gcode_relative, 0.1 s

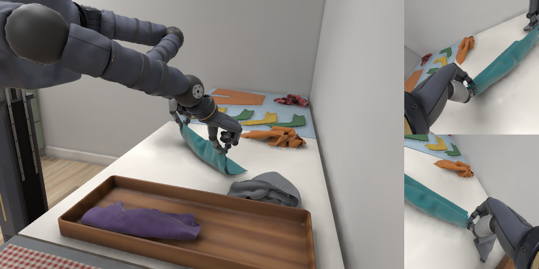R 634 5 80, 2 13 -99, 70 70 11, 0, tips 16 41 123, 16 57 124, 7 45 63, -10 43 56, -22 42 51. L 453 184 81, 15 -4 -99, -86 -50 -11, 0, tips 16 -41 123, 17 -55 124, 7 -45 63, -10 -43 56, -22 -42 51. Base. Camera 781 -744 401, -25 91 -34, 96 28 4

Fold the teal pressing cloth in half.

T1 G91 G1 X-6.2 Y-6.8 Z-7.2 A0.4 B-0.5 C0.0 S0.1
T2 G91 G1 X-6.0 Y-7.4 Z-6.7 A0.4 B-1.1 C0.0 S0.0
